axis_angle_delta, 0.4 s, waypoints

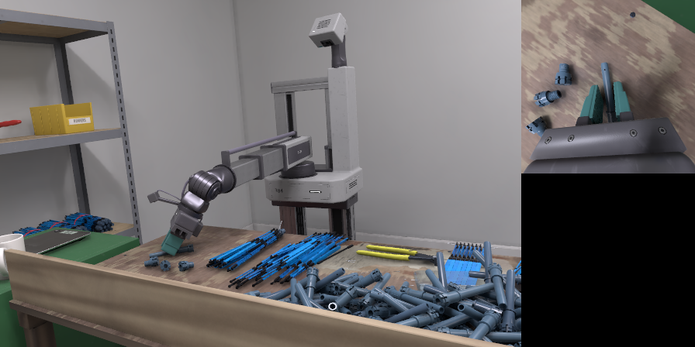R 857 0 23, 38 -44 -81, -75 -67 1, 21. Base. Camera 1680 775 378, -85 -50 -16, -49 87 -8

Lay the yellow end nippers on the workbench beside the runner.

position: 0.0 0.0 0.1; rotation: 0.31 0.94 0.14 0.1; gripper: 3.7
base: 0.0 0.0 0.0
